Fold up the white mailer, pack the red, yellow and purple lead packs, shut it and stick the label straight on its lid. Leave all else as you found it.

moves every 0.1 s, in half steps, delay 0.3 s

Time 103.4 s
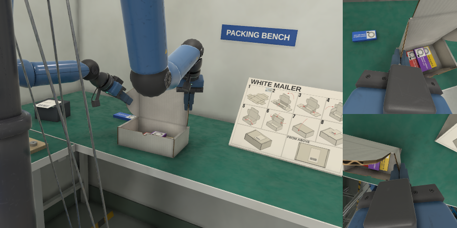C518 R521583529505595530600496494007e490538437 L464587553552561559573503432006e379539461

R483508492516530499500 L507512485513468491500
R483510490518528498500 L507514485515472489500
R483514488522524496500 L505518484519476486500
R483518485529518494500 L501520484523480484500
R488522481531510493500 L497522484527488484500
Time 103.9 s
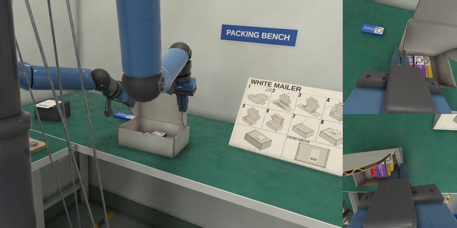C518 R516585528515592537593499463007e485540428 L466588549535552578591501459006e378539466

R490524481531500489500 L495526486531498487500
R494524481527496486500 L493526487531502489500
R493522483523496488500 L493522489527502490500
R495516490515496491500 L495516492519502494500
R498508496506498497500
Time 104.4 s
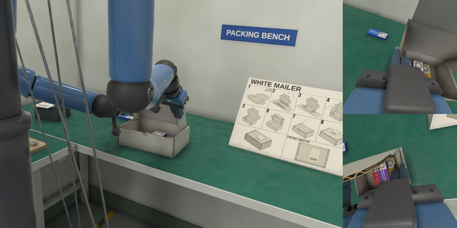C518 R513591523528575560589504454007e480540408 L466594545532524592595496468006e382540470

hold
hold
hold
R498500500500500500540
R500500500500500500540
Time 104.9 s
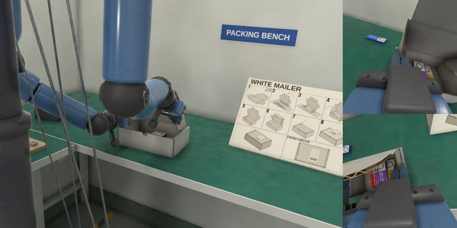C518 R512593521530567568590504456007e480540404 L465596544534512593594495466006e384540471

R500500500500500500540
R500498500498500500540
R498498500498500500539
hold
hold
hold
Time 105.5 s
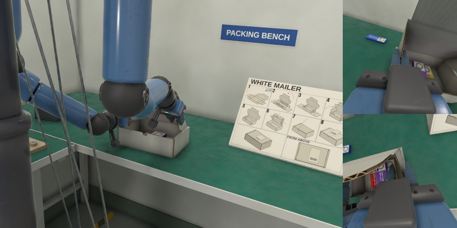C518 R512593521530567567590504456042e480540404 L465596544534512593594496466006e384540471

R497494492498494496500
R488480477493482487500
R481470466488476481500
R479468464488474481500
R479468468488472481500
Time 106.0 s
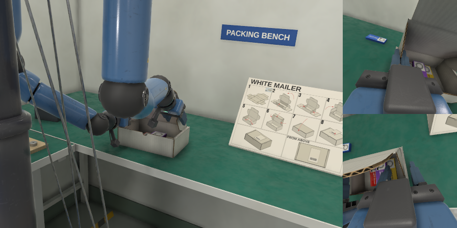C518 R511591519529568568592499462053e479540401 L465596544534512593594496466006e384540471

R474468476488474479500
R472466479488474479500
R472464479488474481500
R470466479486474481500
R469464483486474481500
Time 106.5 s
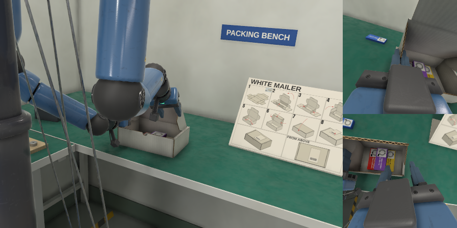C518 R504582510526570566596476487053e479538392 L465596544534512593594496466006e385540471

R471462487488474481500 L500502500
R472460496488474481500
R474458502488474481500
R476456504488472481500
R479458510488474479500
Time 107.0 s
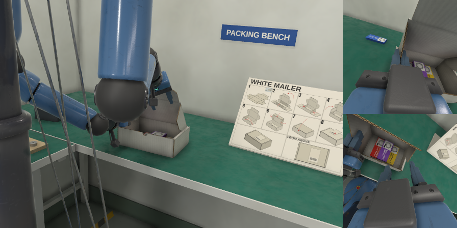C518 R496571506523574563590459515053e481537390 L465596544534512593594496466006e385540471

R486462523488474479500
R491466533486474481500
R493466540488474481500
R496470542488474481500
R502478544488474481500
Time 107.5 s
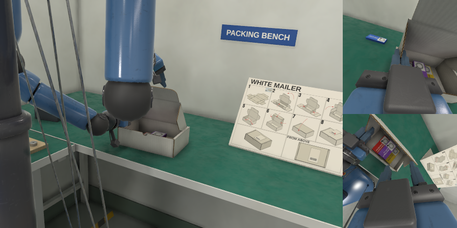C518 R491560511522577560573446543053e483539400 L465596544534512593594496466006e385540471

R506484547488474481500
R508488547488474479500
R512502549488474479500
R515522554488474481500
R511532535491482487500
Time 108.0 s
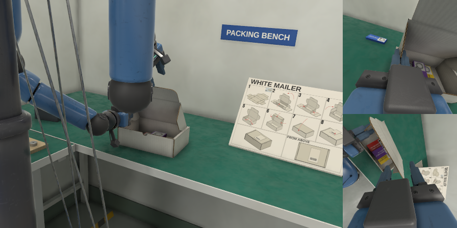C518 R491554523522580556547441565053e482541417 L465596544534512593594496466006e385540471

R498532498497492494500
R490534473
R488542471
R494552481
R499560494
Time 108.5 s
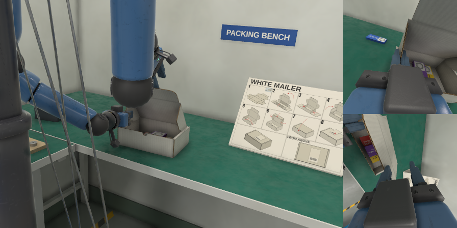C518 R492562528523581554531441574052e481540421 L465597544534512593594496466006e385540471

R503558506
R507548515
R510538519
R510534521
R510534523
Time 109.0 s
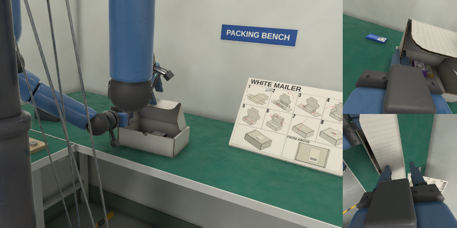C518 R492575527523581554531442575053e482541416 L465597544534513593594495467006e385540471

R512540525
R510534521
R505518510
hold
hold
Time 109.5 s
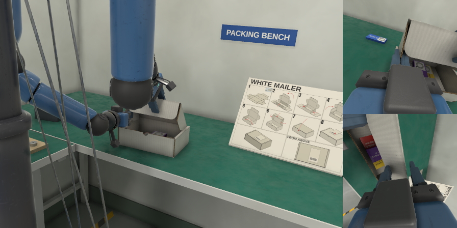C518 R494585532523581554532442575053e482540421 L465596544534512593594496467006e385540471

hold
R500500502500500500463 L498500500500500500510
hold
hold
R502500500
hold
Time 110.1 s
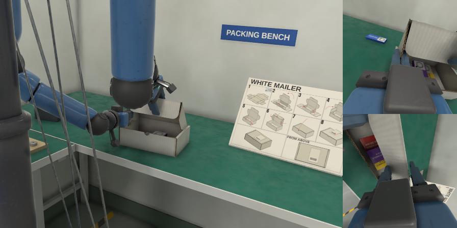C518 R494585533523581554531442575053e482540421 L465596544534513593594496466006e384540471

hold
hold
L500500498
R498502496504502498500 L499500492
R498502496512502495500 L495498484
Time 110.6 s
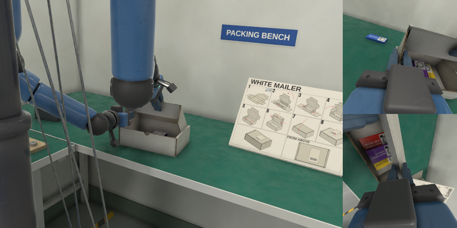C518 R495585533523581554531441575018e482540422 L465597544534513593594496467016e384540471

R498500496514500495500 L487494465
R498500498508500497500 L477490440
L473492443498502504500
L474502476489506509500
L476506500485508511500
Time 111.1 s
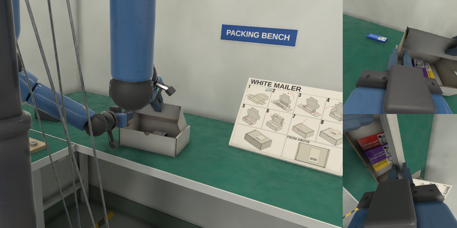C518 R494585532525576560529435570017e482541417 L463596538534513593594496467016e379540472

L476506504483508511500
L477512508479506512500
L483522517473502514500
L490518517477500510500
L497508508490500505500
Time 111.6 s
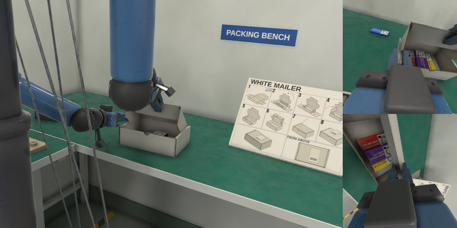C518 R494585532526576560529435570017e482541417 L456597533537527589592499461016e367537469

hold
hold
hold
hold
R500498500502500500528 L512506505486498505500
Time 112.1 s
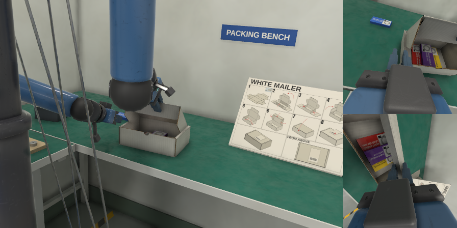C518 R494585532526576560529435570017e482541417 L454600535536541584592500461016e367537466

L523514508473496510500
R510498499502498500500 L520514506481498508500
R516498495 L506514503
R508494483502498500500 L500512500
R496492474504498498500 L498512498
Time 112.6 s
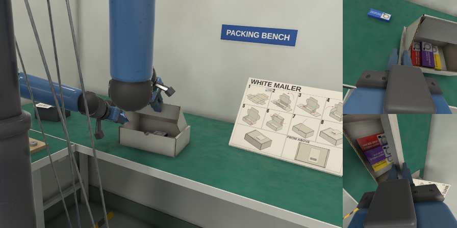C518 R495585532525576560529435570017e482541417 L458602537532553579593500463016e371538466

R492498475 L496512498
R492506481
R493520485
R493532489
R493542491 L494512501498498502500
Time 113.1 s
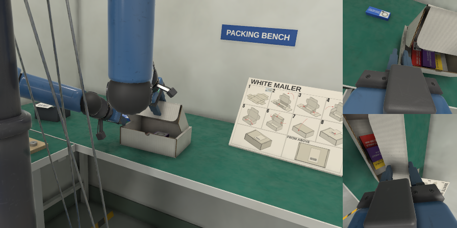C518 R495584526525574562528433569046e482541410 L458603536532552579593499462016e371538466

R497548494
R497560488
R496572482
R489572465
R501502508498500500500 L501504506
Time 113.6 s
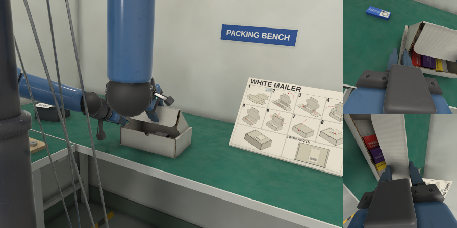C518 R494590525526570567527429565050e482540408 L458603536532552579593499463016e372538466

R510446543510500499505
hold
hold
hold
hold
